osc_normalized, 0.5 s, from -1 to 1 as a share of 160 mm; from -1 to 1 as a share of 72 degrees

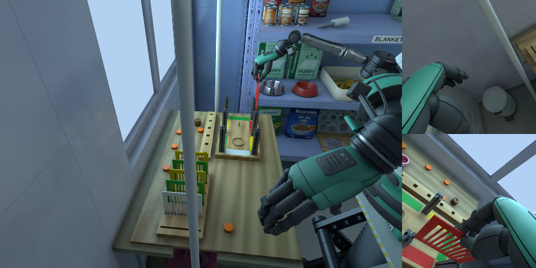R 345 -606 300, 7 -5 -100, 100 0 7, 0, tips 15 41 123, 23 53 125, 6 52 125, -10 43 56, -22 42 51. L 349 199 418, 0 0 -100, -98 -18 0, 96, tips 15 12 123, 21 -106 124, 4 -106 125, -13 -107 122, -28 -104 102. Base. Camera 473 465 754, 11 -80 -59, -99 -12 -1

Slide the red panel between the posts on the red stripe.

[0.003, 0.007, -0.068, 0.000, 0.000, 0.000, 1.00, 0.000, 0.000, 0.000, 0.000, 0.000, 0.000, 0.000, 0.000, 0.000, 0.000, 0.000, 0.000, 0.000, 0.000, 0.000, 0.000, 0.000, 0.000, 0.000, 0.000, 0.000, -1.00, 0.000, 0.000, 0.000, 0.000, 0.000, 0.000, 0.000, 0.000, 0.000, 0.000, 0.000, 0.000, 0.000, 0.000, 0.000, 0.000, 0.000, 0.000]
